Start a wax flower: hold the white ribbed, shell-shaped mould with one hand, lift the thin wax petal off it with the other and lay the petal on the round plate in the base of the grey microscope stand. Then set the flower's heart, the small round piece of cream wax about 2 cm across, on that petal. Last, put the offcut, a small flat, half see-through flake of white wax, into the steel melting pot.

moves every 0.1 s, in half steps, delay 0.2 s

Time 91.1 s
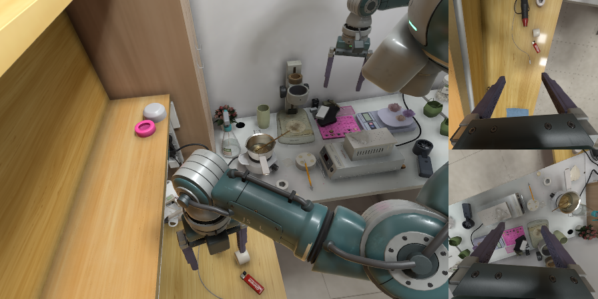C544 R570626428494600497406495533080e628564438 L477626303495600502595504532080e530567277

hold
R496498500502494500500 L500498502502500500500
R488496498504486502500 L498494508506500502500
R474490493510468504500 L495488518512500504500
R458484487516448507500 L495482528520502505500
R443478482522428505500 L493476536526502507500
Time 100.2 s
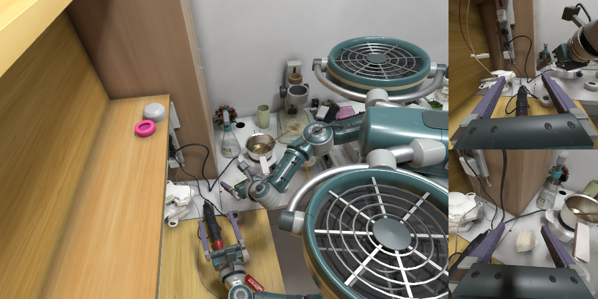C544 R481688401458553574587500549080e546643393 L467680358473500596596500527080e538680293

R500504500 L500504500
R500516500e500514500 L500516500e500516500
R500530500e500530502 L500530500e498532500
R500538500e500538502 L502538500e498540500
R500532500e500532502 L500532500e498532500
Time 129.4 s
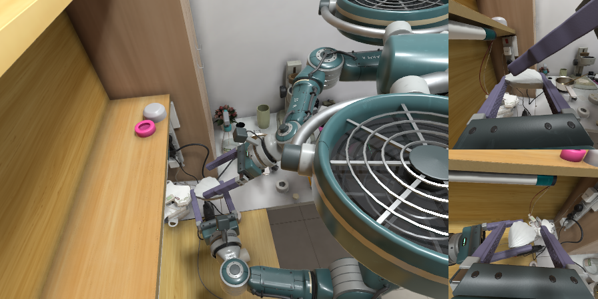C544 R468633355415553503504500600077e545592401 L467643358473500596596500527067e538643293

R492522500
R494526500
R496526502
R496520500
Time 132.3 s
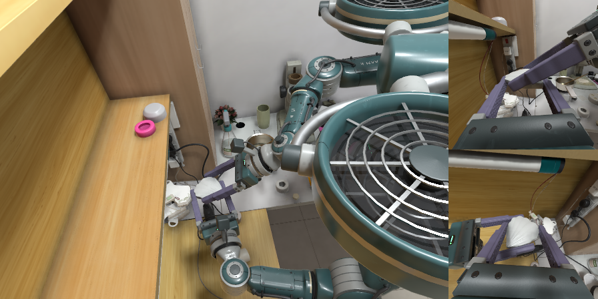C544 R466641355415553503504500600066e545596399 L467643358473500596596500527067e538643293

hold
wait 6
R500496500
R500490500
R500482504500502500500
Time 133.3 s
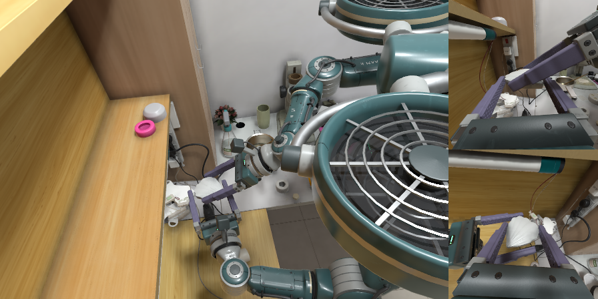C544 R466641355415553503504500600066e545596399 L467643358473500596596500527080e538643293

R504480510500506500500
R509488524500514500500 L502500494
R515506541500524500500 L505500482
R520522555500534500500 L505500464
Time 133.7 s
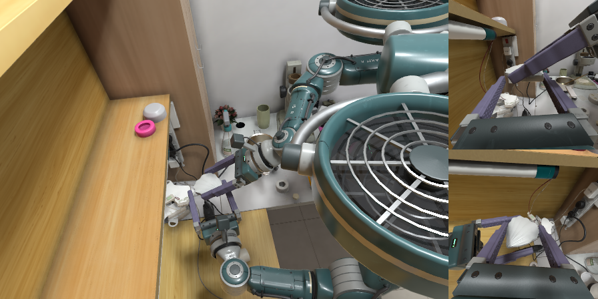C544 R467638357415553507508500600066e545594400 L467643358473500596596500527080e539643293

R522532563500538500500 L504500444
R524536565500540500500e500516494 L494498430
R524538569502540500500 L481498421
R524538567502540500500 L474498431
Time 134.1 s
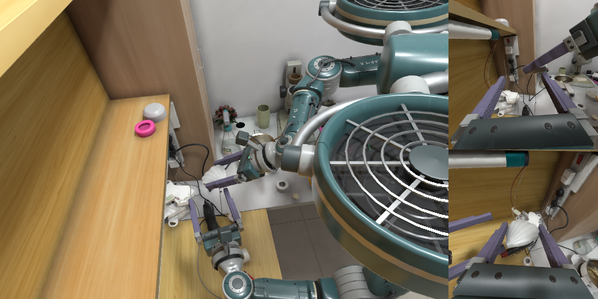C544 R471643369420553528533500594066e545597400 L468643347473500596596500527080e539642288

R524536565500540500500 L476498449
R526536565500540500500 L485500469
R526534565500538500500 L492500488
R526534565500538500500
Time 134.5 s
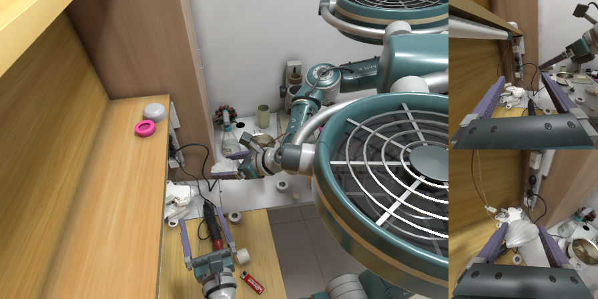C544 R476651383431553549558500581066e546602398 L463643336473500596596500527080e534637284

R526536567500540500500
R524536563500540500500
R522534561500536500500
R520528551500530500500
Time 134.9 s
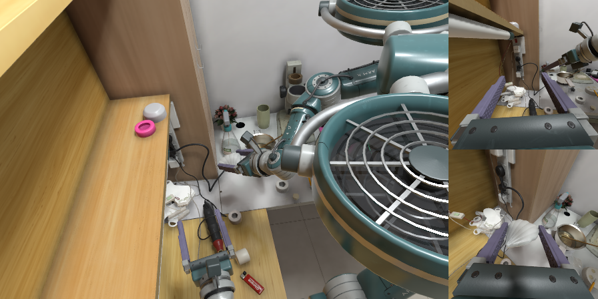C544 R481658396447553566578500562066e547608397 L463643336473500596596500527080e534637284

R515520537500522500500
R509512520500514500500
hold
hold
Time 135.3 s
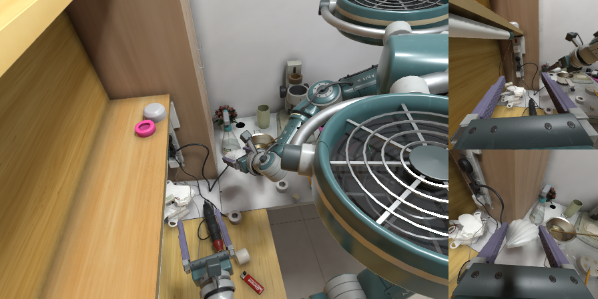C544 R485663404459552575588500548066e547611395 L463643336473500596596500527080e534637284

hold
R500502500 L500502500
R500510500e498506500 L500510500e500510500
R500522500e498518500 L500524500e500524500
R500534500e498534500 L500536500e500538500
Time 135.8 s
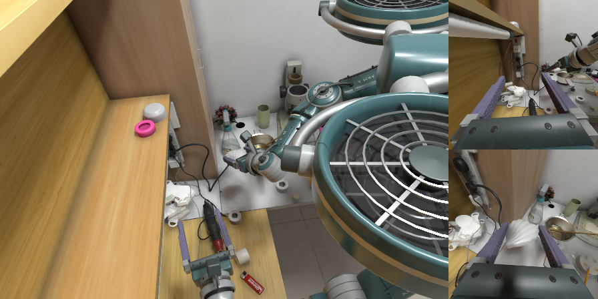C544 R485664405459553575588500548066e547612395 L463644336473500596596500527080e534638284

R500544500e500544498 L500544500e500544500
R500554500e502552496 L500554500e498544502
R498554500e502550496 L500554500e498542502
R500548500e500546498 L500548500e500544500
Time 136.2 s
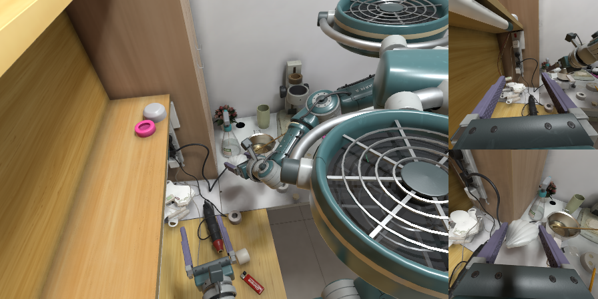C544 R485673405459552575588500548066e547621394 L463653336473500596596500527080e534646284

R500546500e500546500 L500546500e500544500
R500542500e500544500 L500542500e500544500
R500542500e500542500 L500542500e500542500
R500540500e500540500 L500540500e500542500
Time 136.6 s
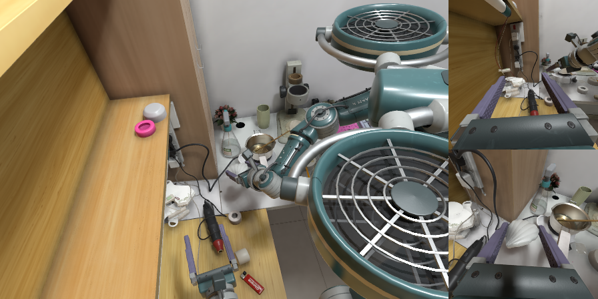C544 R485683405459553575588500548066e548630394 L463663336473500596596500527080e534655284

R500540500e500540500 L500542500e500540500
R500540500e500540500 L500540500e500542500
R500540500e500542500 L500540500e500542500
R498540500e500542500 L500540500e500542500
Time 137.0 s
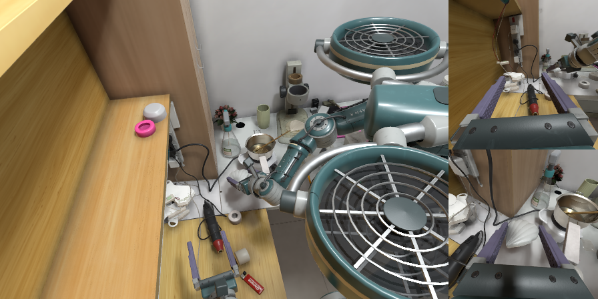C544 R485691405459553575588500548066e548639394 L463671336473500596596500527080e534663284

R500542500e500542500 L500544500e500542500
R500542500e500542500 L500542500e500542500
R500540500e500540500 L500540500e500542500
R500540500e500540500 L498540500e500542500
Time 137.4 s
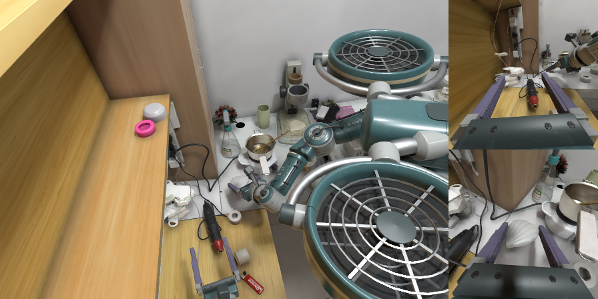C544 R485700405459552575588500548066e548647394 L463680336473500596596500527080e534672284

R500536500e498538502 L498536500e500542498
R500526500e498532506 L500526500e502540496
R500514500e498518504 L500514500e502526496
Le500508500
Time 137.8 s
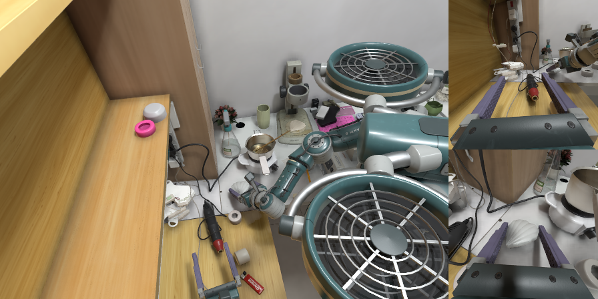C544 R485707405459553575588500548066e547655395 L463687336473500596596500527080e534681284

hold
hold
hold
R500500500
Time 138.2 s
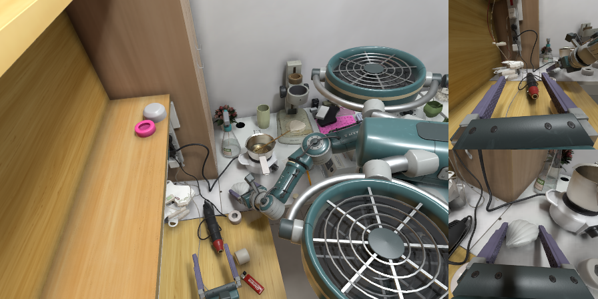C544 R485708405459553575588500548066e547655395 L463688336473500596596500527080e534682284

hold
R498502500
R496506502
R496510504500500498500
R496510506
R496512506
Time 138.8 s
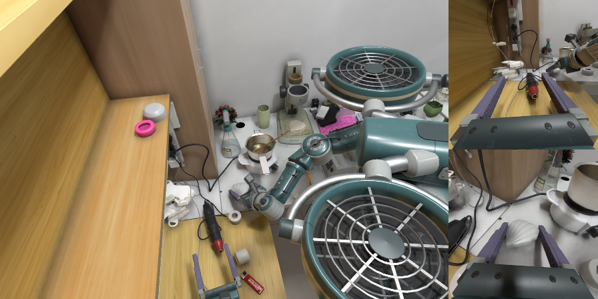C544 R484708405460553575588500548066e547656394 L463688336473500596596500527080e534682284

R498514504
R500512504
hold
R498502504
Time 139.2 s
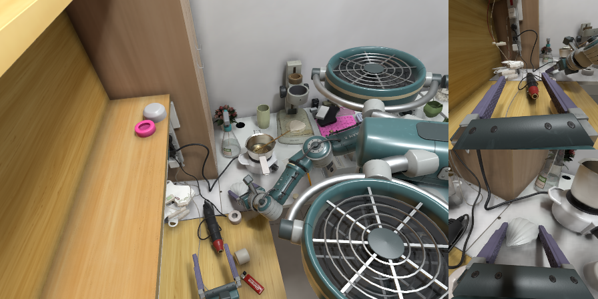C544 R484711406460553575588500548066e548657393 L463688336473500596596500527080e534682284

hold
R500500500
hold
R500500500500500500514
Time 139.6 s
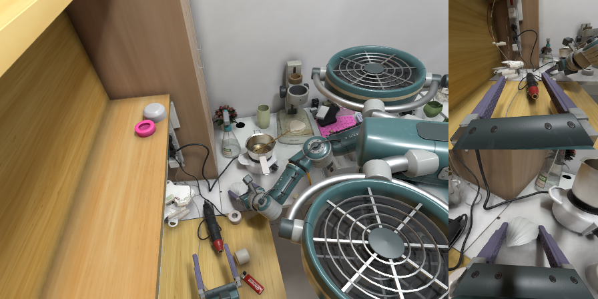C544 R483711406460553575588500548066e548657393 L463688336473500596596500527080e534682284

hold
hold
hold
hold
hold
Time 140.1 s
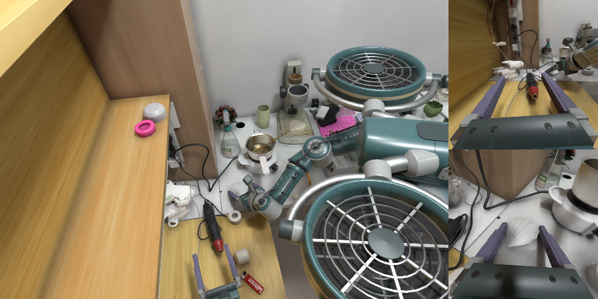C544 R483711406460553575588500548078e548657393 L463688336473500596596500527080e534682284

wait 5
R502496496
R504488494
R500478486
R495470480
